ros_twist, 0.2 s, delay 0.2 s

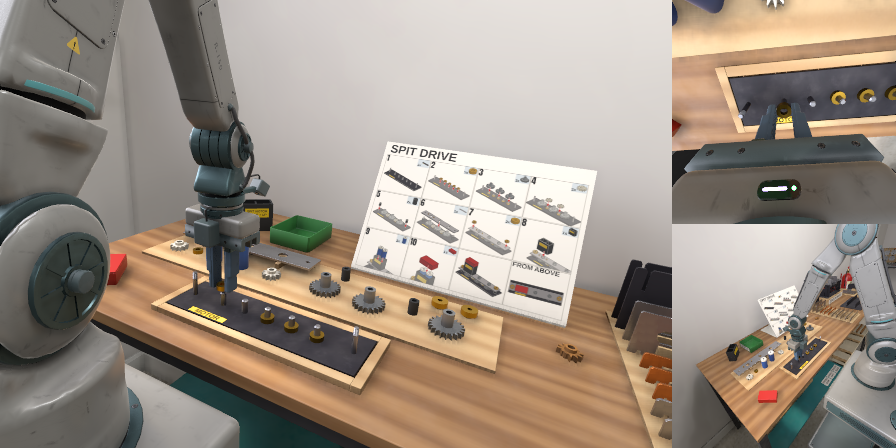R 393 86 905, 1 -1 -100, 0 -100 1, 21. Base. Camera -69 -311 1220, 87 38 -32, 43 -90 9

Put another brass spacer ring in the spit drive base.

twist: {linear: {x: -0.001, y: 0.000, z: -0.022}, angular: {x: 0.00, y: 0.00, z: 0.00}}
gripper: {position: 0.012}
cmd_vel: {linear: {x: 0.000, y: 0.000}, angular: {z: 0.00}}
